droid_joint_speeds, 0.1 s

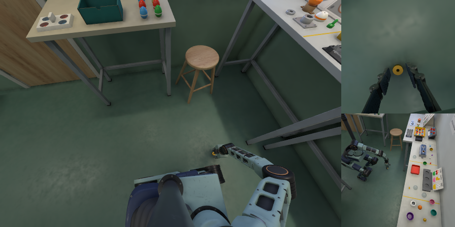R joints -19 113 31 66 -94 28 -78, 332 286 34, 0 0 -100, -3 -100 0, 46. Torso joints 15. Base. Head 85 64. Camera -74 196 1130, 4 43 -90, 100 -9 0

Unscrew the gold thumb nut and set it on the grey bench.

[-0.08, 0.03, -0.07, -0.11, 0.17, -0.08, -0.10, 0.66, 0.006, 0.000, 0.000, 0.00, 0.00, 0.00]
